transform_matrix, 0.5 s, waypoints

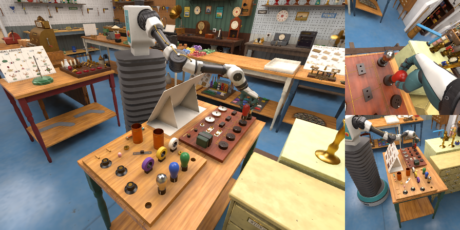R 427 -682 116, 0 -3 -100, 94 -35 1, 32, tips 16 21 124, 23 67 126, 7 69 125, -10 43 56, -22 42 51. Base. Camera -311 -1357 597, 32 79 -51, 93 -37 1
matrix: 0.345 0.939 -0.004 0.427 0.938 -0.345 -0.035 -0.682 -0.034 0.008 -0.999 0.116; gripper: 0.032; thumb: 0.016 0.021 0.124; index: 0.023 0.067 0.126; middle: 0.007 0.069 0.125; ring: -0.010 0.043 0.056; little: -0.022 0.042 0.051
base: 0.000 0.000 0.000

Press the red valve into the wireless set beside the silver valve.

matrix: 0.353 0.936 -0.010 0.427 0.935 -0.353 -0.040 -0.682 -0.041 0.005 -0.999 0.105; gripper: 0.017; thumb: 0.017 0.038 0.121; index: 0.023 0.060 0.124; middle: 0.006 0.062 0.123; little: -0.021 0.042 0.051
